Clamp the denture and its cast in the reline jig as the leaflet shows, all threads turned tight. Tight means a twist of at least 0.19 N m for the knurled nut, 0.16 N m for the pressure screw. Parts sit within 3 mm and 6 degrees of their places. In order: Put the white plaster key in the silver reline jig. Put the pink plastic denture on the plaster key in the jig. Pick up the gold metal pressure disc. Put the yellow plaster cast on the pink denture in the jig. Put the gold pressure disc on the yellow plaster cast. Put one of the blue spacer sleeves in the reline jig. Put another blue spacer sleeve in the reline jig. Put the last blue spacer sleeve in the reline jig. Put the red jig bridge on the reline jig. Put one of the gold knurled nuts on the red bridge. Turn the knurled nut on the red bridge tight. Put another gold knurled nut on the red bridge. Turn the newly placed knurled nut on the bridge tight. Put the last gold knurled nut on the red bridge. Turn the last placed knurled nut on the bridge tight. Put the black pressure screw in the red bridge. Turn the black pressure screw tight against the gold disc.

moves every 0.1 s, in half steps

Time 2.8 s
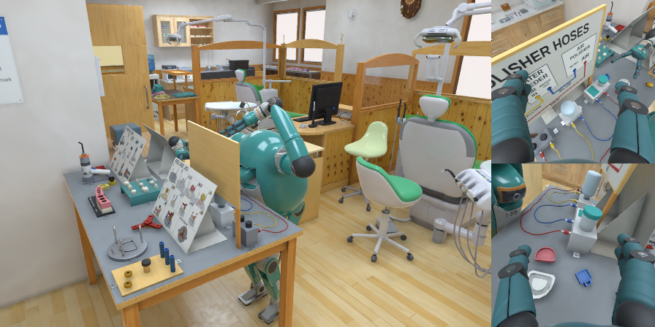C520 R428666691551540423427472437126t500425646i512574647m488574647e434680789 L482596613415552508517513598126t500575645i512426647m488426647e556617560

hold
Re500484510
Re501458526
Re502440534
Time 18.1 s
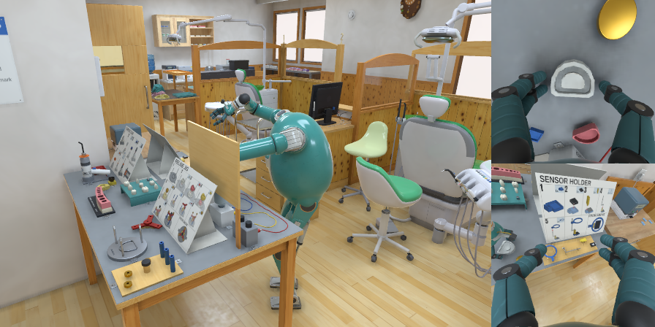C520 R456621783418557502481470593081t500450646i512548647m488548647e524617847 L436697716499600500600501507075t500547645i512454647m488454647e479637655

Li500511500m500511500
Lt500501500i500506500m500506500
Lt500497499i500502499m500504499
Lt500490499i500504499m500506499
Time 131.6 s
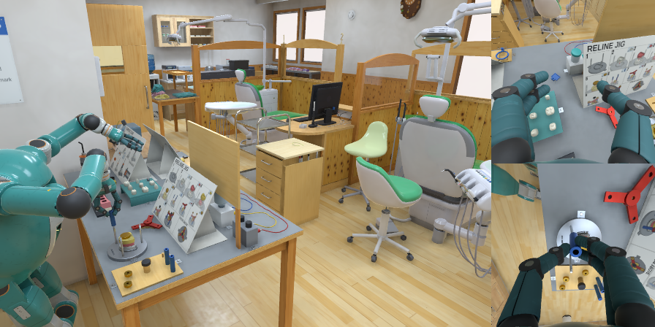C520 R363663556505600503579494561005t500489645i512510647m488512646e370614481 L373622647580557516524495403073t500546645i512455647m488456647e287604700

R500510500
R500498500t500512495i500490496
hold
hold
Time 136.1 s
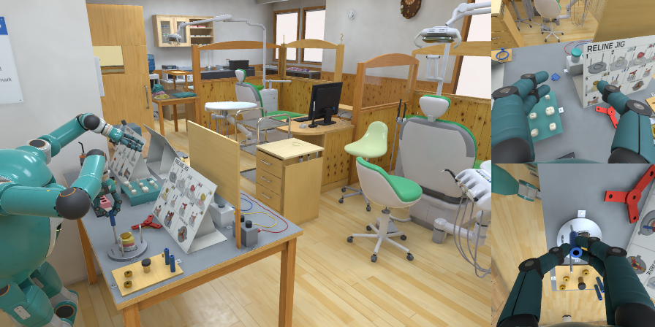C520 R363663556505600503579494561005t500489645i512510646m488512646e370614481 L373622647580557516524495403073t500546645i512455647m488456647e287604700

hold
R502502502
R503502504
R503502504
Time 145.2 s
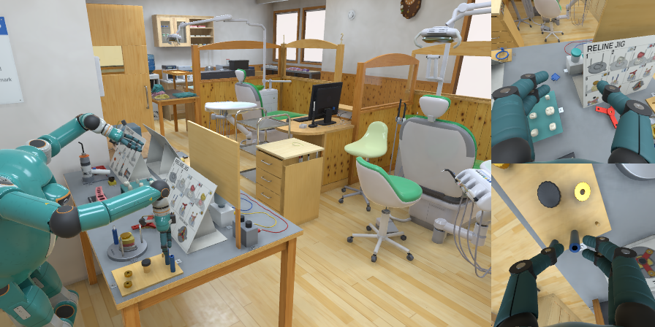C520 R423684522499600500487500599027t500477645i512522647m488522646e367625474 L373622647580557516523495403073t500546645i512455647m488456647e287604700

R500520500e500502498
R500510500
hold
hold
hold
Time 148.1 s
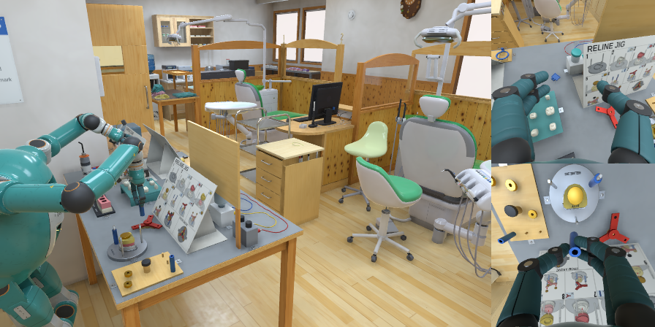C520 R394652557499600503449497586005t500488645i512509646m488512646e372612486 L373622647580557516524495403073t500546645i512455647m488456647e287604700

R482530522502492502500
R495524507
R500516500
R500508500
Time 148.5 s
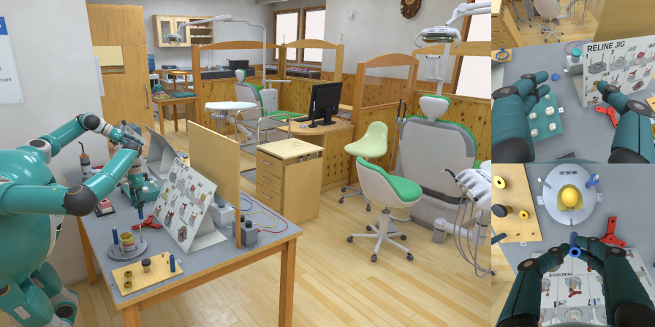C520 R393657558498600504447496585005t500488645i512509646m488512646e372615487 L373622647580557516523495403073t500546645i512455647m488456647e287604700

hold
hold
hold
R490510492497500496500
R481518485497500492500
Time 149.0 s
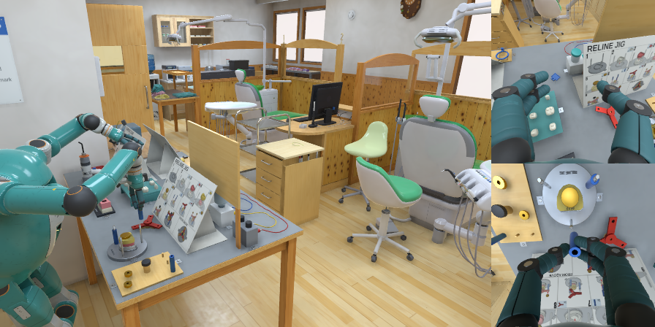C520 R392658558499600503447497585005t500488645i512509646m488512646e372615486 L373622647580557516524495403073t500546645i512455647m488456647e287604700

R486522488
R493520493500500498500
R498514498
hold
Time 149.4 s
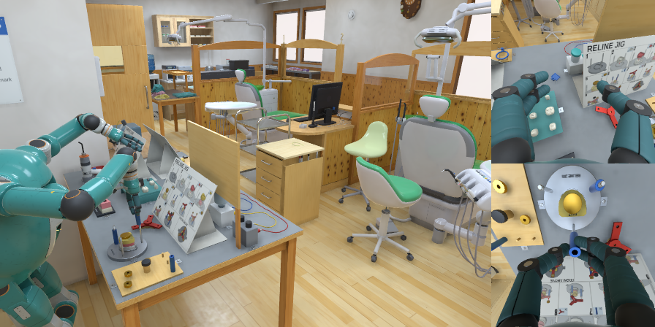C520 R390662556502600502447499585005t500488645i512509646m488512646e371617484 L373622647580557516523495403073t500546645i512455647m488456647e287604700

hold
hold
R500502500
R502504500
R502508500
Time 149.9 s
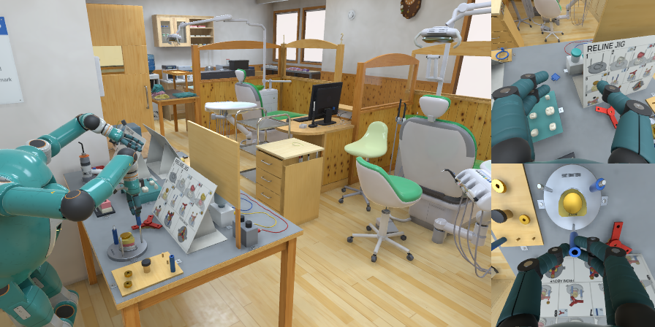C520 R390663556502600502447499585005t500488645i512509646m488512646e371618484 L373622647580557516524495403073t500546645i512455647m488456647e287604700

R500508500
R500508500
R500508500
R500506500
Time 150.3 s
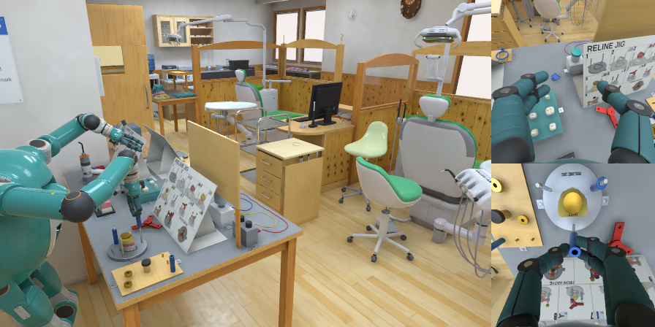C520 R390665556502600502447499585005t500488645i512509646m488512646e371618484 L373622647580557516524495403073t500546645i512455647m488456647e287604700

hold
hold
R500516500
R500534500
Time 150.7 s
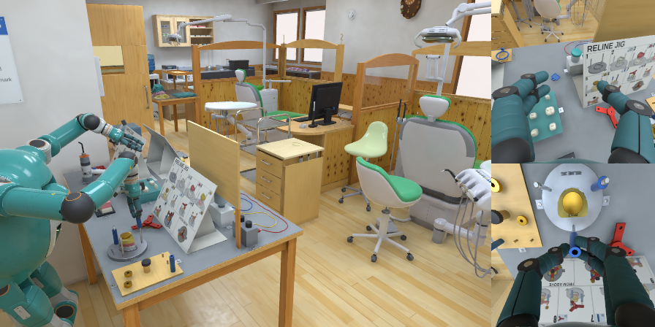C520 R390667556502600502447499585005t500488645i512509646m488512646e371619483 L373622647580557516523495403073t500546645i512455647m488456647e287604700

R500552500e499518496
R500560500500498498500
R500562500
R498554500
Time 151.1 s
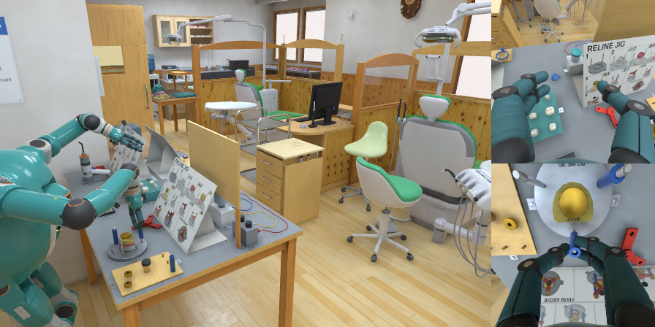C520 R390680556503600502446500584005t500488645i512509646m488512646e371624483 L373622647580557516523495403073t500546645i512455647m488456647e287604700

R498540498
R496526501
R496514501
hold
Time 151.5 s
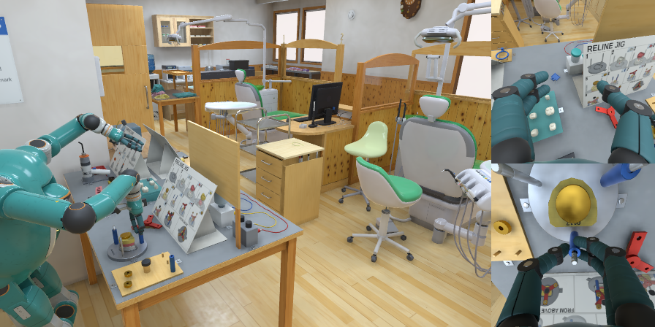C520 R390684556503600502447500585005t500488645i512509646m488512646e371628483 L373622647580557516524495403073t500546645i512455647m488456647e287604700

Ri500491496m500490496
hold
R500500500
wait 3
Rt500511495i500492497m500491497
Rt500505498i500497499m500496499
Rt500499500i500501500m500501500
Rt500498500i500502500m500502500
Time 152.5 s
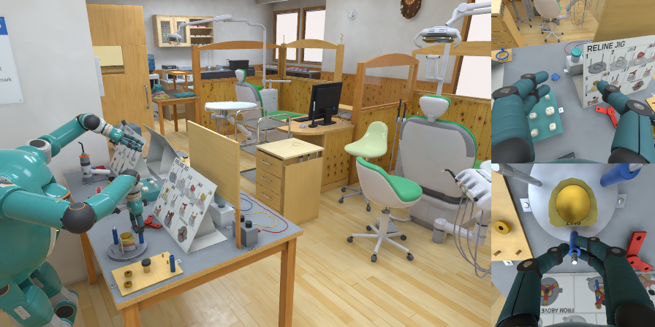C520 R390684556503600502446500584008t500486645i512510646m488513646e371628483 L373622647580557516523495403073t500546645i512455647m488456647e287604700

Rt500497500i500503500m500503500
Rt500496500i500504500m500504500
Rt500494500i500509500m500506500
Rm500506500
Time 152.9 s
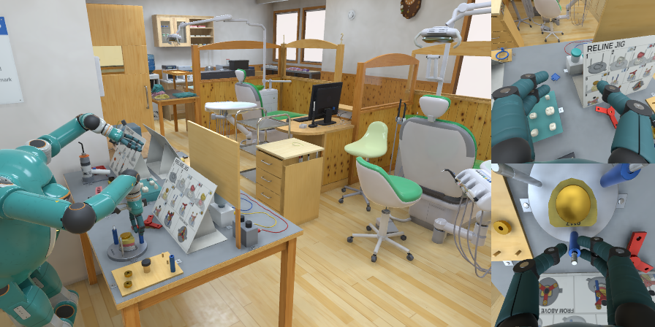C520 R390684556502600502446500584018t500481645i512516646m488518646e371628483 L373622647580557516523495403073t500546645i512455647m488456647e287604700

Rm500503500
hold
R500498500
R498482500
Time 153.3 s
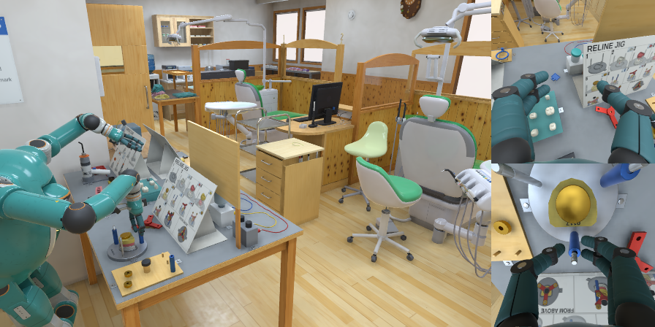C520 R390684556502600502446500584023t500479645i512520646m488520646e371628483 L373622647580557516523495403073t500546645i512455647m488456647e287604700

R498458498
R505430493500508502500
R514410485500516502500
R534428461500540502500
